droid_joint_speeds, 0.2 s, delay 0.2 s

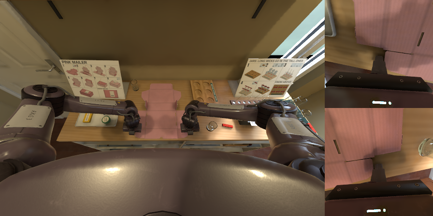R joints 56 36 -101 95 -71 -36 150, 350 -190 20, 0 -21 -98, 0 -98 21, 0. L joints 69 34 -119 97 -62 -27 155, 349 206 19, -1 20 -98, 0 -98 -20, 0. Torso joints 928. Base. Head 0 60. Camera 122 0 762, 49 0 -87, 0 -100 0

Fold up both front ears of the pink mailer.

[-0.01, -0.08, 0.01, -0.04, -0.03, 0.00, 0.04, 1.00, -0.02, -0.06, 0.03, -0.03, -0.04, 0.00, 0.05, 1.00, -0.001, 0.000, 0.000, 0.00, 0.00, 0.00]
